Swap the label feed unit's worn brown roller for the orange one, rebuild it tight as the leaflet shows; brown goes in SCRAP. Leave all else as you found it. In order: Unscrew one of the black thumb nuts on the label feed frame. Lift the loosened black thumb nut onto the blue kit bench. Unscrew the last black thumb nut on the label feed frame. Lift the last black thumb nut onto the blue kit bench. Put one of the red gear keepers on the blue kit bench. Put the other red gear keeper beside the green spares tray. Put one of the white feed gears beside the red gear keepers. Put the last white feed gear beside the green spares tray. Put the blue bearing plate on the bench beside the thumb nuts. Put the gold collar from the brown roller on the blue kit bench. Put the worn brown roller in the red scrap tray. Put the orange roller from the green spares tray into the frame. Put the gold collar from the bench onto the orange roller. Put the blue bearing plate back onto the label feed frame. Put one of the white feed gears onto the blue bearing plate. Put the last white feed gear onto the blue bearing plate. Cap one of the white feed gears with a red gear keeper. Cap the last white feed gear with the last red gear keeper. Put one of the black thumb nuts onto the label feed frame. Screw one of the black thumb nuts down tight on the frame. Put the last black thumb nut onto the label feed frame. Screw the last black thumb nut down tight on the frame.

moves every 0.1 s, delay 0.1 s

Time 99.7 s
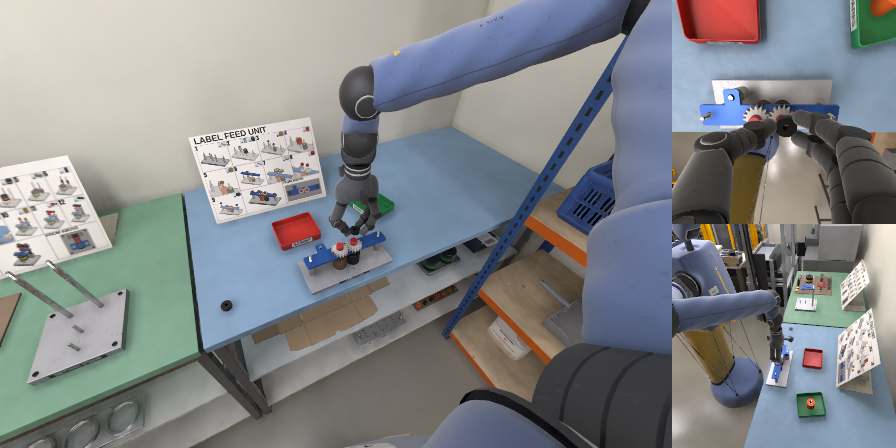C544 R512631378500600500594499535020t500479676i515521678m485521678e610503367

R444498473500523501500e449500518
R445499473500523501500e448500515
R444499474500523501500e447501513
R445501475499522501500e447506512
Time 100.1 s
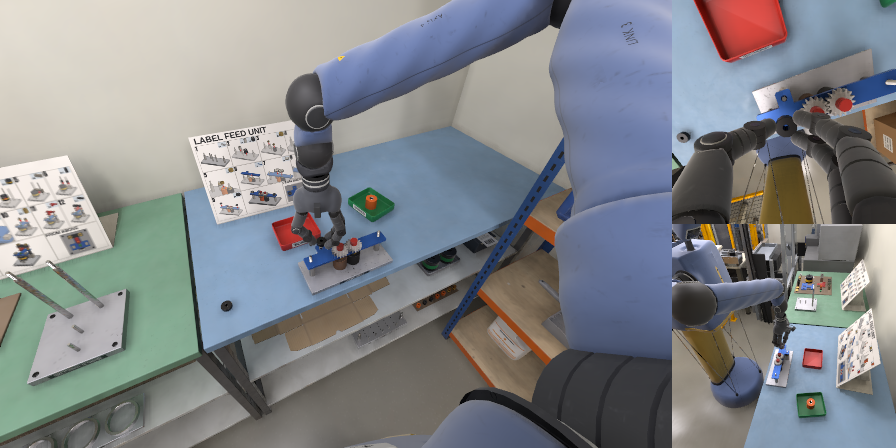C544 R489631367501600501600499502020t500479676i515521678m485521678e586502375

R449511477500520501500e448512512
R455525479500518501500e451521513
R468540484500513500500
R480549490500508501500t500506498i500494498m500494497
